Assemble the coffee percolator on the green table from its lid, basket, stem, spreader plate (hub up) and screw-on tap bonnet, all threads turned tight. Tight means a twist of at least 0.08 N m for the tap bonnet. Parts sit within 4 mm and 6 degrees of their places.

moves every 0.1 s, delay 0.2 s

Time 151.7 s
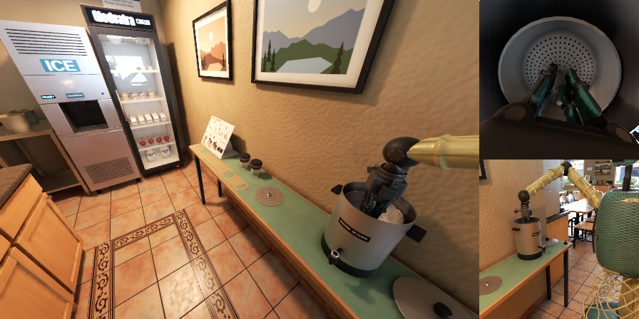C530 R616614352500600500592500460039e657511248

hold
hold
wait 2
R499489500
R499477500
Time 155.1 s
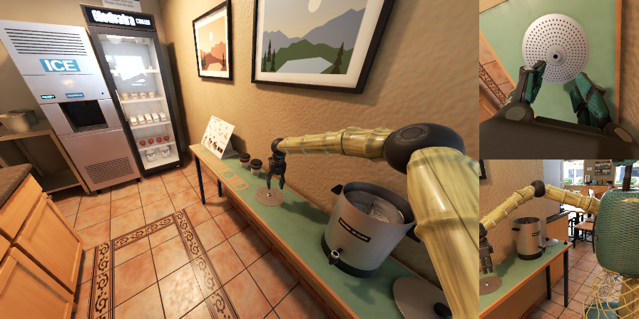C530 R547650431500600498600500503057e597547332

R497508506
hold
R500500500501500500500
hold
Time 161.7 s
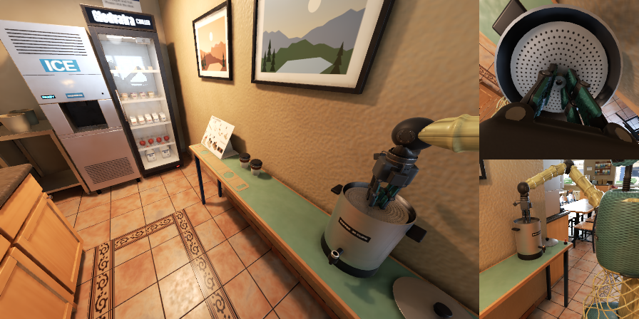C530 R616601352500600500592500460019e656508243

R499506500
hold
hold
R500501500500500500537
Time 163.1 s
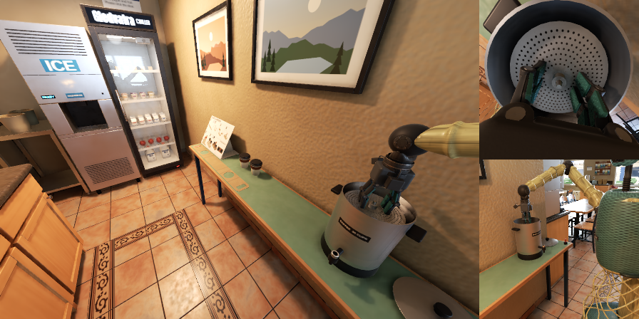C530 R616603352500600500592500460056e656508243

R515470481500504500500e506499470
R524476471500505500500e510504461
R529483464499506500500e514509454
R532490460499507500500e516515452
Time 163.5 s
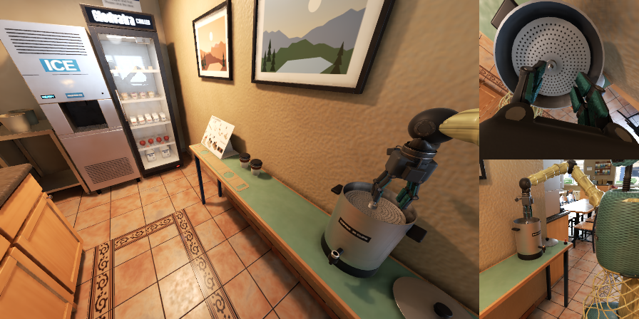C530 R623591344500600501589500455056e659508231

R533497459499507500500e517520451
R532506458499506500500e517525453
R531513459499506500500e516530455
R528523462499506499500e516534460
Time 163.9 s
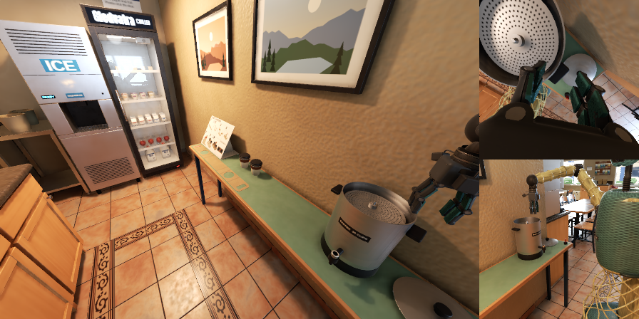C530 R637589326499600501584501446056e666517210

R524532466499506499500e515537465
R520540471499507499500e514538472
R515545476499507499500e514541478
R511549481499506500500e518555484
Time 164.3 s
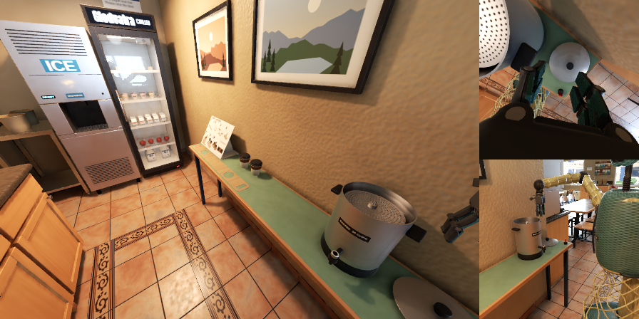C530 R648602311500600501579501438056e673534193

R508551485499506500500e521573488
R506552488499506499500e517572491
R505551490499506499500e510558492
R502547492500506500500e505543492
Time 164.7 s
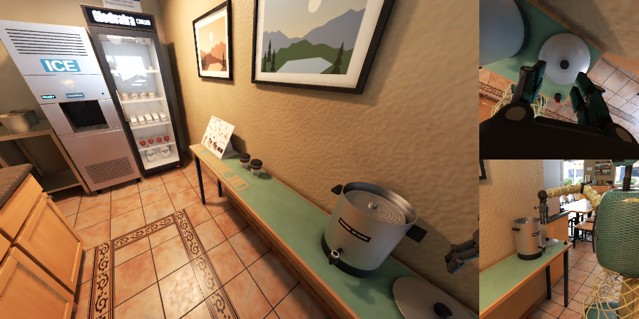C530 R652624304500600500573500431056e681562187

R500543494500506500500e502527494
R500533495500504499500e501520494
R500523496500503499500e500517496
R500512498e500511498
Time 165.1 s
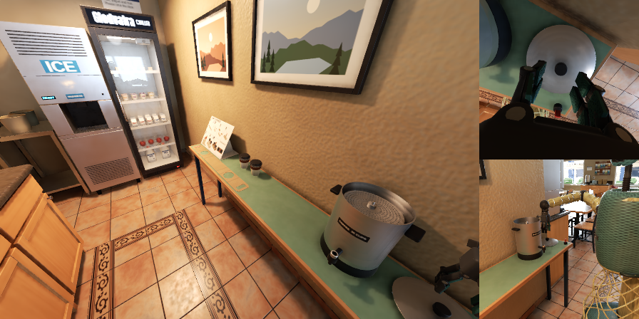C530 R654643301500600500567500426056e682576185

Re500505499
hold
hold
hold
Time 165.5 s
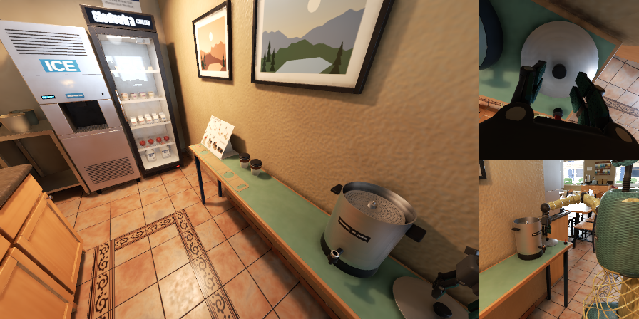C530 R654646301500600500566500425056e682578184

hold
R500511499
R500522498
R500526498
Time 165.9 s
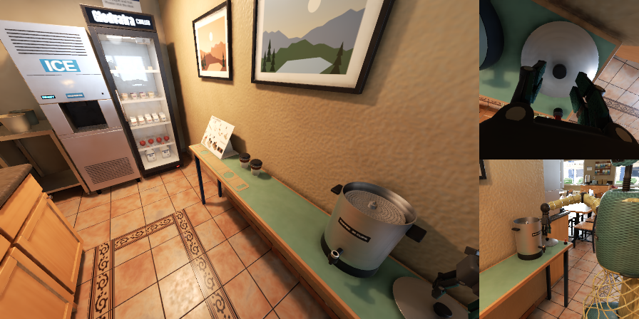C530 R654648301500600500566500425056e683579184

R499525499
R499521500
R499515500
R499507500
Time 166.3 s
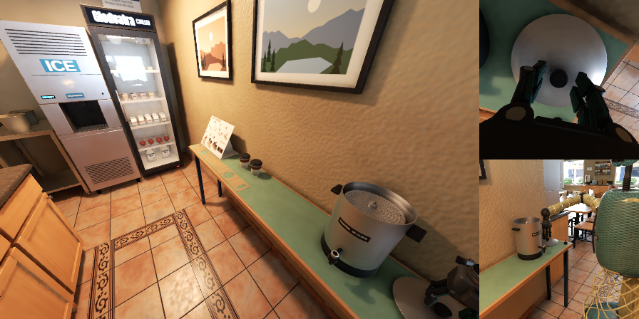C530 R654659300500600500566500425056e683578186

R500502500
hold
R499499500500500500460
R499499500500500500460
R500499500500500500460
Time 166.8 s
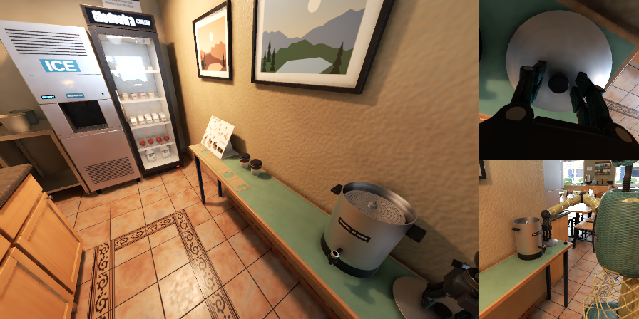C530 R654661300500600500566500425056e683578186

R500499500500500500460
hold
hold
hold
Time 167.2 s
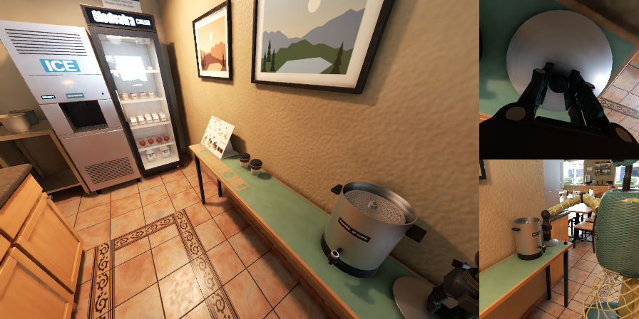C530 R654661300500600500566500425031e683578186

hold
R499489500
R499477500
R500465497500498500500
R501456494500496500500
R501451492500495500500
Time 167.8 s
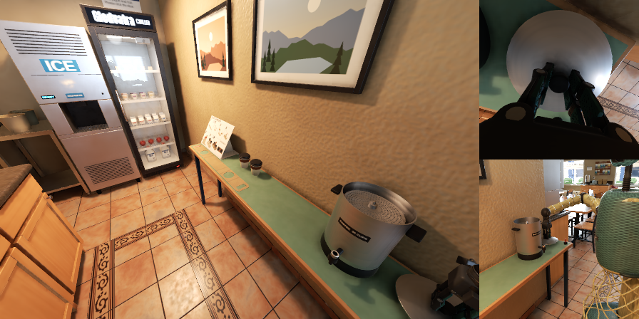C530 R654652300500600500567500426031e682581183

R501449492499495500500
R500448493499495500500
R500447494499495500500
R500447494499494500500
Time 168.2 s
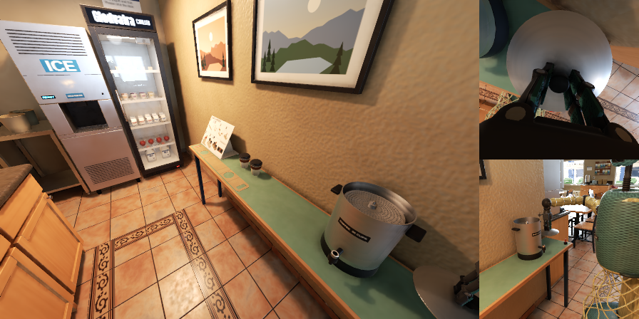C530 R655630296500600501572501431031e681586179

R499447496499494500500
R498448499500495500500e501479507
R496447503500495500500e502477511
R493449509499495500500e502468517
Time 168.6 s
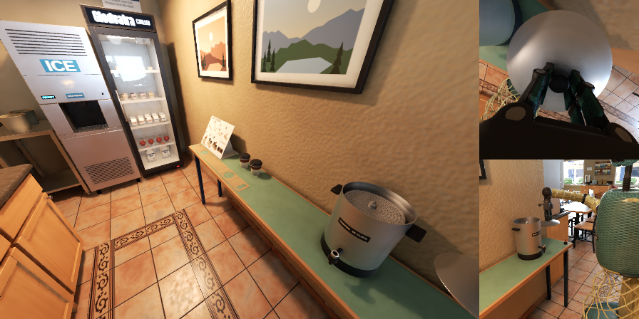C530 R655607294499600500578501437031e682580180

R490449516499494499500e501458524
R484457527500494499500
R479468535500495500500
R476478541500495500500
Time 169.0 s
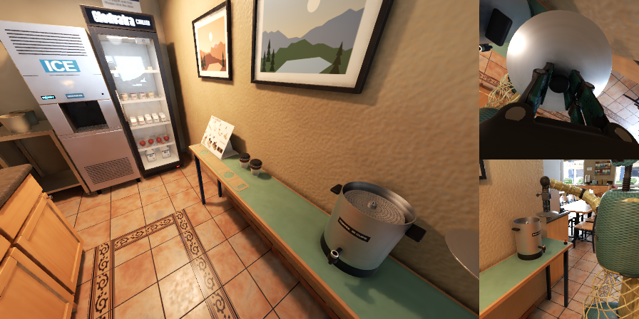C530 R651588301500600500582500443031e681563190

R475487544501495500500
R475495544501495500500
R475499545501495500500
R474501546501495500500
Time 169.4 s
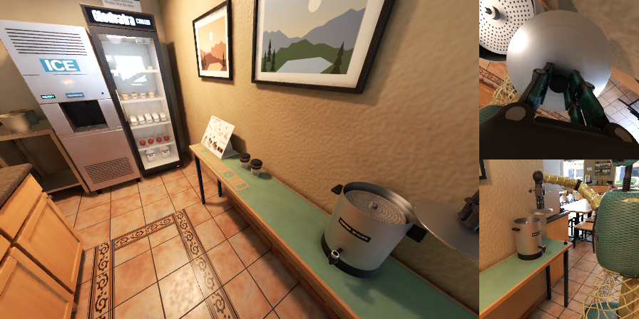C530 R640581319500600499587500450031e678542207

R474502545501495500500
R477504542501495500500
R481505537501495501500
R486504528
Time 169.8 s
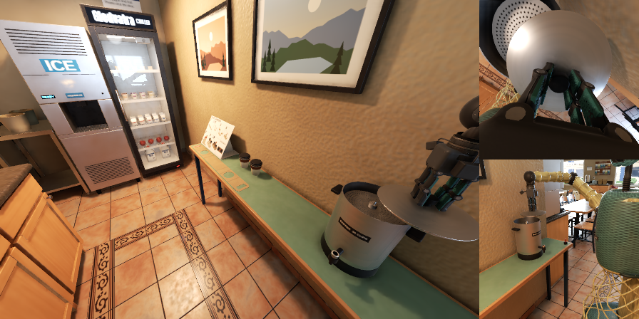C530 R629582339500600499590499457031e672529227

R491503519501498500500
R495501509
hold
hold
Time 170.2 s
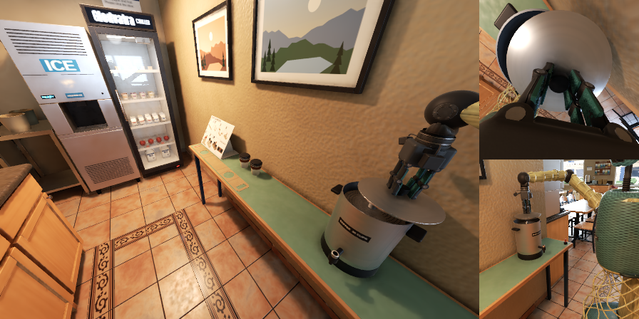C530 R625584348500600500592500460031e669525236

hold
R492501504e499500506
R483502507e496497512
R479503508e494494514
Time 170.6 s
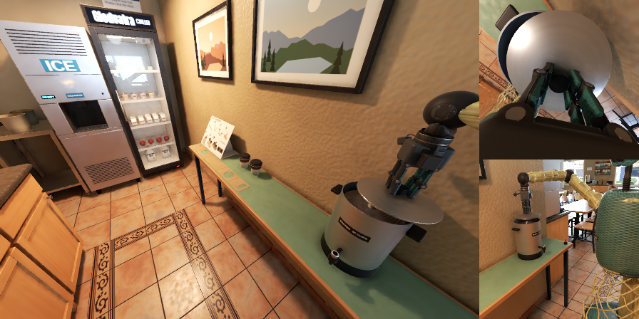C530 R623584348499600500592501460031e669525237

R480503508e494494513
R487505505
R494506502
R498507500
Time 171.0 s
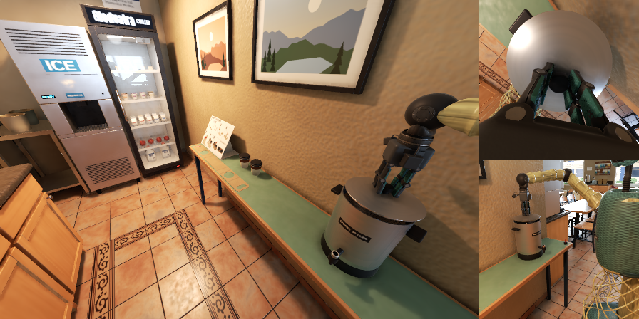C530 R616586351500600500592500460031e667523242

R499507500
R500507500
R500507500
hold
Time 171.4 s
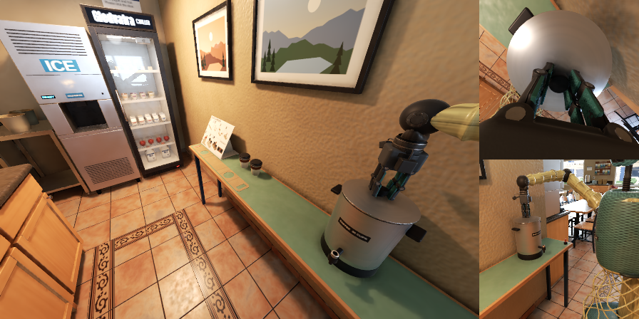C530 R616590351500600500592500460031e667524242

R499501500
hold
hold
R499501500500500500525
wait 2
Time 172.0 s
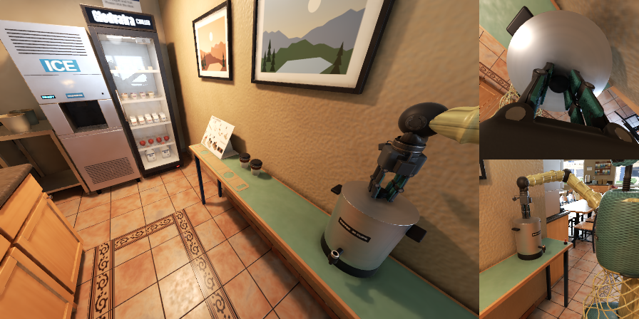C530 R616591352499600500592500460032e667524243

hold
hold
hold
R499490499
R497479496e498495496
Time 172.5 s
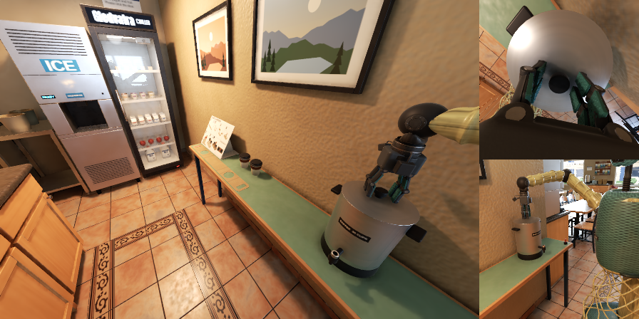C530 R616591351499600500592501460056e667524243

R491473490e498493492
R486475484e498492490
R485481484e498493490
R488489487e498495493
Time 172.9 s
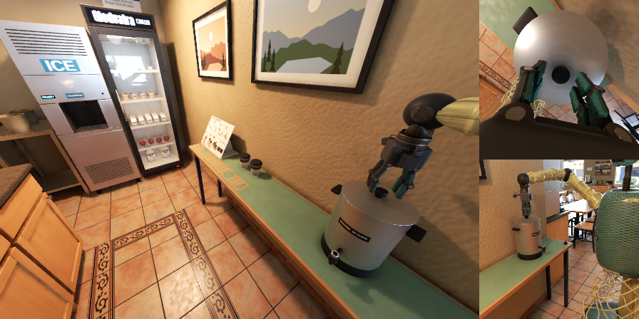C530 R613583348499600500592501460056e666521239

R494496493e499498496
R498498498e500499499
Re500500501
hold
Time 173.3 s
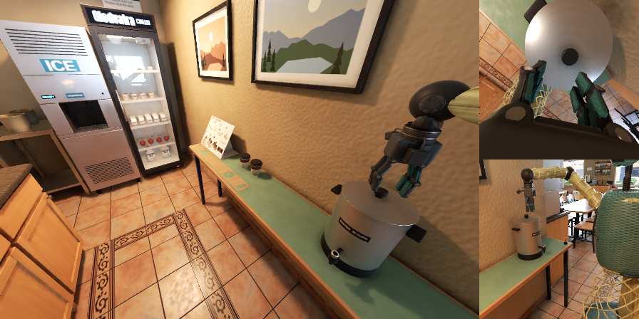C530 R609578344500600500592500460056e666520237

hold
B497500493
B493500482
B488500469
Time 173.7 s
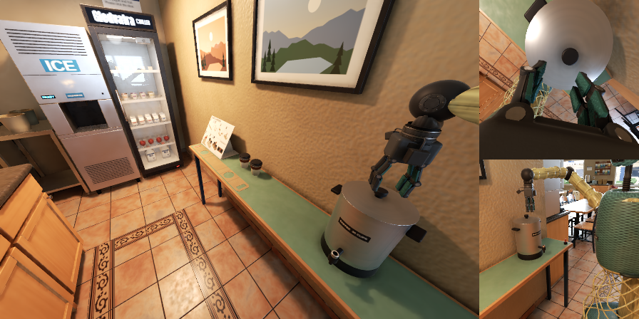C530 R609578344500600500592500460056e666520236

R500499497 B483501457
R500499497 B479501447
B476501439
R500499499 B473502432
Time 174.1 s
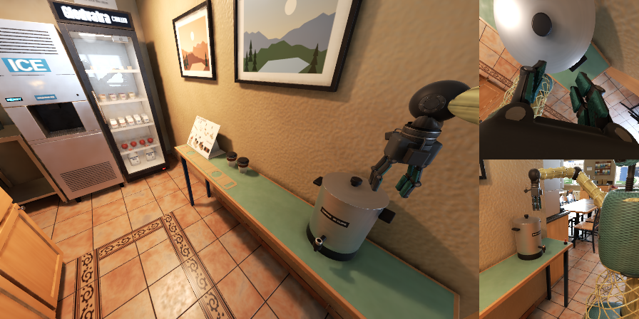C530 R610578343499600500592500460056e666520237

B471502427
B470502426
B470502425
B471502428
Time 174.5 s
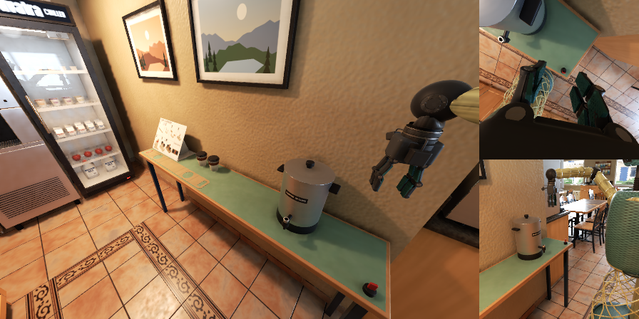C530 R610578343499600500592501460056e666520237

B472502433
B475502439
B479501448
B483501459
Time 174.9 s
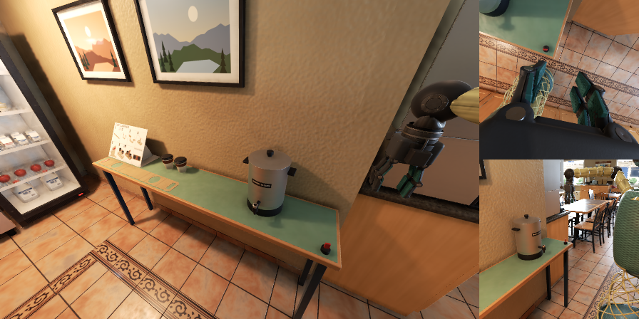C530 R610578343499600500592501460056e666521237

R498501503 B487501470
B493500482
hold
R498501503
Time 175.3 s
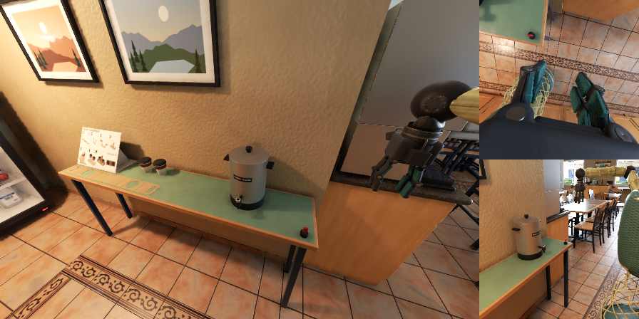C530 R610578344499600500592501460056e666520237

hold
hold
hold
R500500501
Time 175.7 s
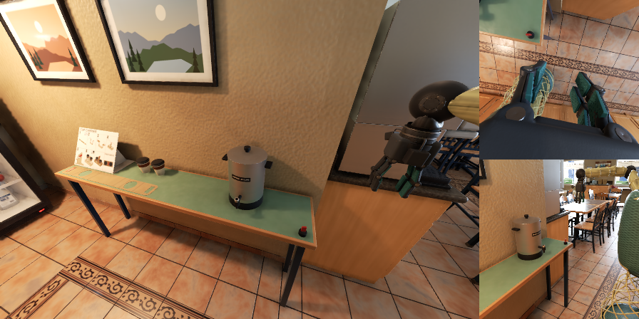C530 R609578344499600500592501460056e666520237

hold
hold
hold
R495508503500499500500
R490518508501498500500
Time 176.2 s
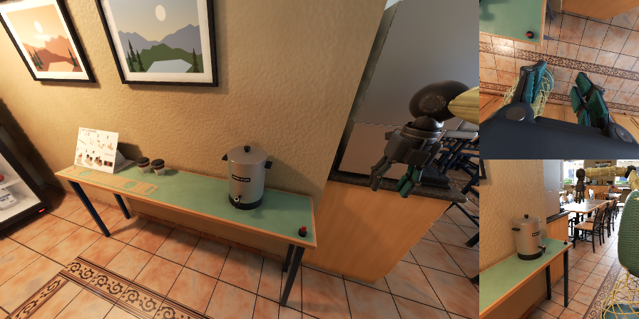C530 R609578344499600500592501460056e666520237

R485529512502497499500
R482535514502496499500e498505521
R479540515502495499500e498508525
R478542517503495500500e496508528
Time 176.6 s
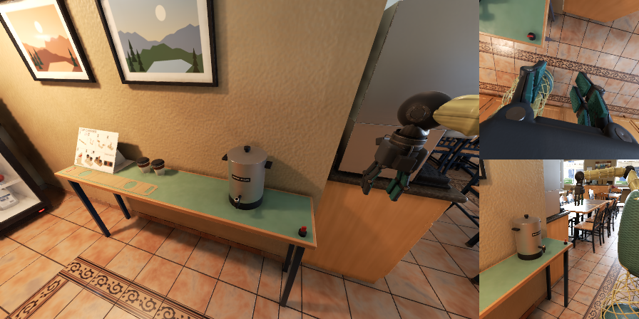C530 R605588347500600501593500464056e665521244

R478543517503495500500e495508529
R477543517503495499500e494508530
R477543517503495499500e493509532
R477543517503495500500e492510532
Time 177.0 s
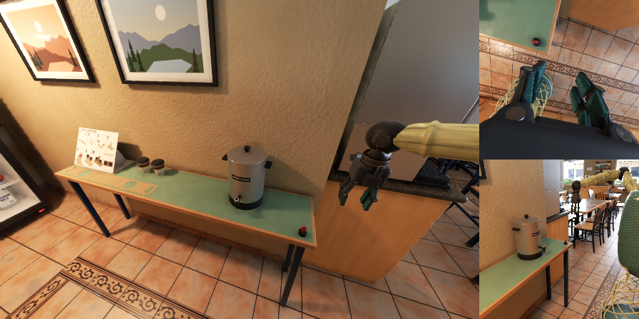C530 R596606355501600504596500471056e662524257

R478543517503495500500e491511532
R478543517503495500500e490512533
R478543517503495500500e489513534
R478542517504495499500e488514533
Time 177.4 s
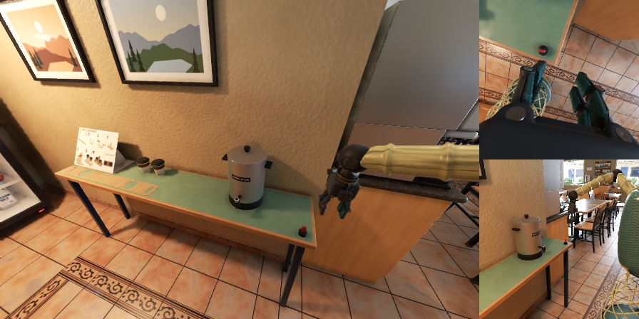C530 R586625362502600508598500478056e658528272

R480539516504495499500e487515531
R482535514503496500500e488514527
R486526510502497500500e491511521
R491517506e494508514
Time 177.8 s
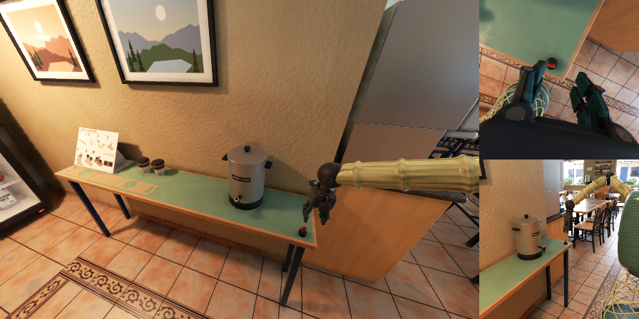C530 R577643369502599512599500485056e652535286

R496508504501499500500
R498503501
hold
hold
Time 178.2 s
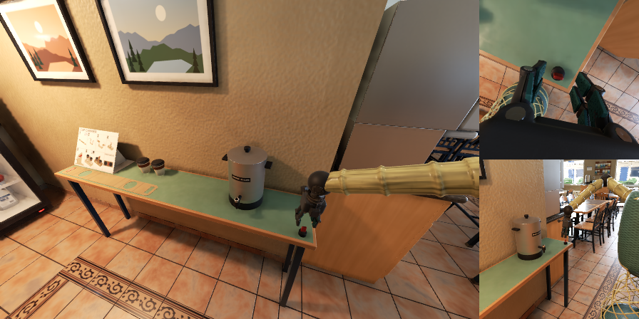C530 R573650372502599513599500488056e650537290

R500507498
R501516497
R501523497e502512505
R500526498
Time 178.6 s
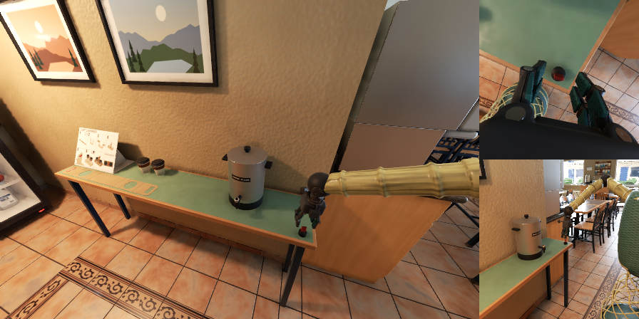C530 R574653371502599513599500488056e650538291

R500524498501500500500
R500518500
R499513500
R500511499e500508504
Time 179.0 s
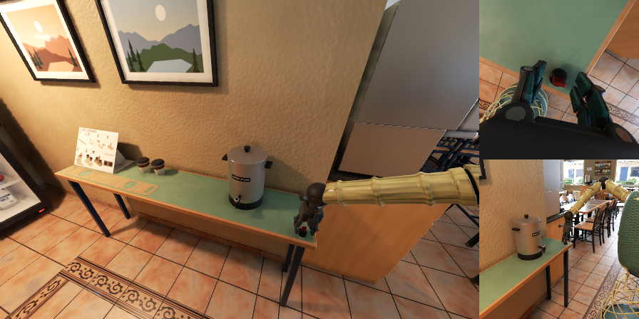C530 R574663370502599514599500488056e650543294

R500507500
hold
hold
R499499500500500500460
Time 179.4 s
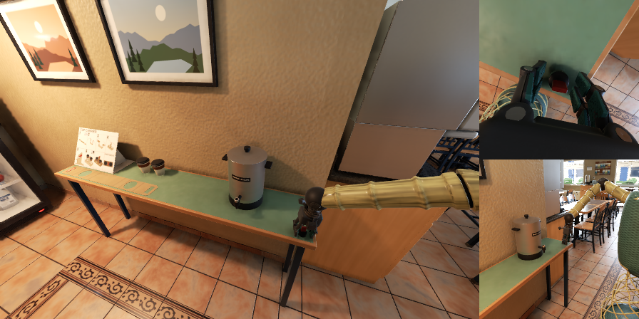C530 R574667370502599514599500488056e649545295

R500499500500500500460
R500500500500500500460
R500500500500500500490
R499500500500500500490
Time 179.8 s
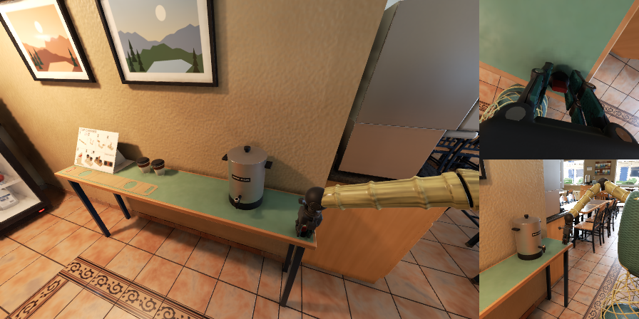C530 R574666370502599514599500488033e650545295

R500500500500500500490
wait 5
R499489500
R497477500e501490493
R490467503500501500500e497485495
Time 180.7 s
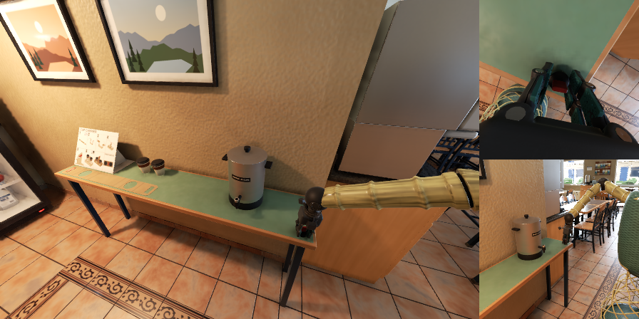C530 R574666370502599514599500488033e650544294

R481463505499503500500e489482502
R471464510499503500500e480479510
R462467512500503500500e474481516
R457471514500503500500e471483520
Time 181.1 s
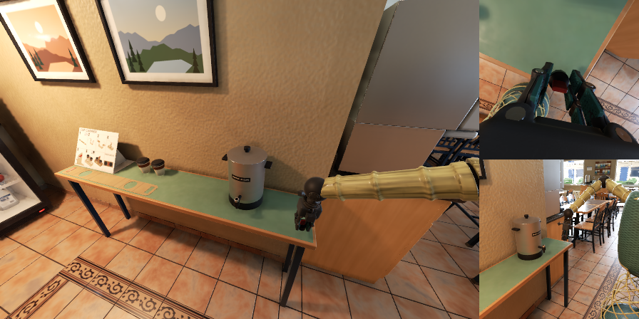C530 R568652372502599514599500485033e645536295

R455475514500503500500e468486522
R454478514500503500500e467488522
R453479515500504500500e466489522
R453480515501504500500e464490522
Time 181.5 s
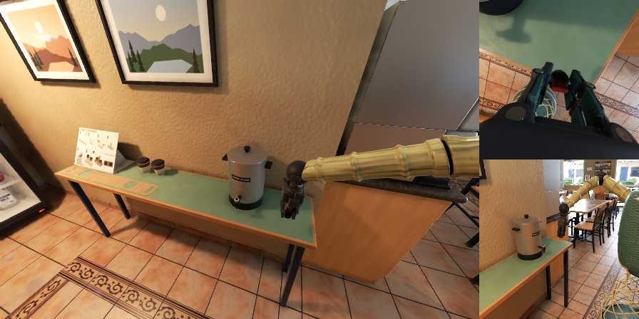C530 R549639378503599513598500480033e631529304

R453483515501503500500e463492521
R452484516500503500500e461494521
R452484517500503501500e461495520
R452485517501503501500e460496519
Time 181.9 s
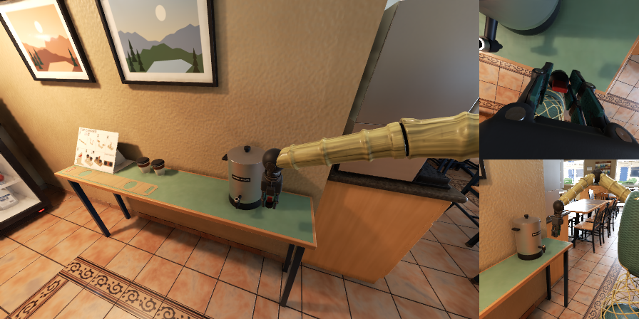C530 R529631384504599514597500475033e614525314

R453485517501503500500e460497518
R457487518500503500500e461500517
R462490518500503500500e465501514
R471493514501502500500e474502510
